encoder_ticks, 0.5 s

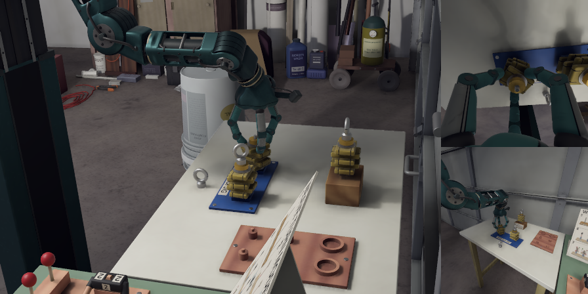R joints -12 17 72 35 -68 118, 496 149 77, 0 0 -100, -38 -92 0, 45, tips 0 -30 152, 25 15 152, -29 17 152. Torso joints 825. Base. Camera 1071 -977 647, -47 78 -42, 87 49 -5
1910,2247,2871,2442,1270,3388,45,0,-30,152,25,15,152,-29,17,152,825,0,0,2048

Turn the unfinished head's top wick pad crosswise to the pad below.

1918,2272,2833,2476,1210,3276,30,0,-29,152,23,13,151,-27,16,151,825,0,0,2048
